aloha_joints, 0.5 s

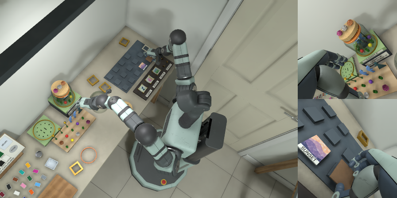R joints 143 39 -55 115 -37 14 -43, 342 -529 30, -1 0 -100, 95 -30 -1, 26, tips 13 13 91, 13 66 91, 5 37 55, -8 34 49. L joints 152 -5 32 93 29 -22 7, 562 36 266, 0 0 -100, -100 0 0, 81, tips 13 10 103, 18 -89 104, 3 -89 105, -11 -90 102. Torso joints 703. Base. Camera 278 449 1526, -1 -41 -91, -95 -28 14
[2.657, -0.083, 0.557, 1.623, 0.507, -0.392, 0.119, 1.00, 0.013, 0.010, 0.103, 0.018, -0.089, 0.104, 0.003, -0.089, 0.105, -0.011, -0.090, 0.102, 2.496, 0.683, -0.966, 2.010, -0.645, 0.240, -0.742, 0.32, 0.013, 0.013, 0.091, 0.013, 0.066, 0.091, 0.005, 0.037, 0.055, -0.008, 0.034, 0.049, 0.703, 0.000, 0.000, 0.000]

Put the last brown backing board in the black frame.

[2.654, -0.084, 0.556, 1.620, 0.506, -0.393, 0.118, 1.00, 0.013, 0.010, 0.103, 0.018, -0.089, 0.104, 0.003, -0.089, 0.105, -0.011, -0.090, 0.102, 2.633, 0.761, -1.331, 2.120, -0.884, 0.173, -1.018, 0.14, 0.013, 0.017, 0.090, 0.014, 0.061, 0.090, 0.005, 0.037, 0.055, -0.008, 0.036, 0.048, 0.703, 0.000, 0.000, 0.000]
